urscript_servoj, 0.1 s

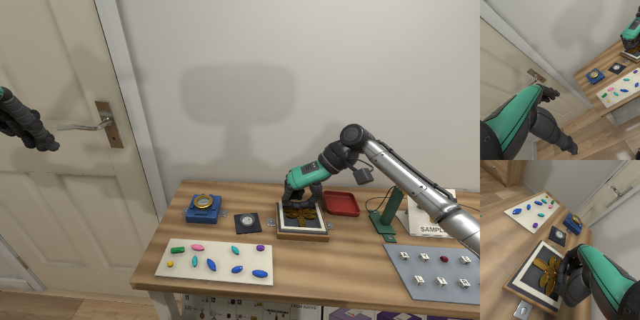R joints 74 25 -48 63 86 -85 -63, 610 -108 28, 1 0 -100, 2 100 0, 0, tips 17 39 104, 20 50 106, 6 44 69, -10 40 61, -21 39 55. L joints 106 89 -50 131 95 -97 42, 378 300 297, 0 0 -100, -100 0 0, 96, tips 15 12 123, 21 -106 124, 4 -106 125, -13 -107 122, -28 -104 102. Torso joints 187. Base. Camera 180 7 435, 85 7 -52, 7 -100 -1
servoj([1.2863, 0.4375, -0.8336, 1.0991, 1.5097, -1.4818, -1.0936]) # right
rq_move(255) # right
set_thumb([0.017, 0.039, 0.104]) # right
set_index([0.020, 0.050, 0.106]) # right
set_middle([0.006, 0.044, 0.069]) # right
set_ring([-0.010, 0.040, 0.061]) # right
set_little([-0.021, 0.039, 0.055]) # right
servoj([1.8566, 1.5477, -0.8645, 2.2862, 1.6609, -1.6921, 0.7402]) # left
rq_move(0) # left
set_thumb([0.015, 0.012, 0.123]) # left
set_index([0.021, -0.106, 0.124]) # left
set_middle([0.004, -0.106, 0.125]) # left
set_ring([-0.013, -0.107, 0.122]) # left
set_little([-0.028, -0.104, 0.102]) # left
set_torso([0.187])
set_base([0.000, 0.000, 0.0000])

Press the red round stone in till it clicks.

servoj([1.2761, 0.4344, -0.8394, 1.0872, 1.5059, -1.4758, -1.1047]) # right
rq_move(254) # right
set_thumb([0.018, 0.044, 0.104]) # right
set_index([0.020, 0.047, 0.105]) # right
set_middle([0.006, 0.044, 0.067]) # right
set_ring([-0.010, 0.041, 0.058]) # right
set_little([-0.021, 0.039, 0.053]) # right
servoj([1.8572, 1.5390, -0.8643, 2.2790, 1.6572, -1.6965, 0.7401]) # left
set_torso([0.186])
set_base([0.000, 0.000, 0.0002])
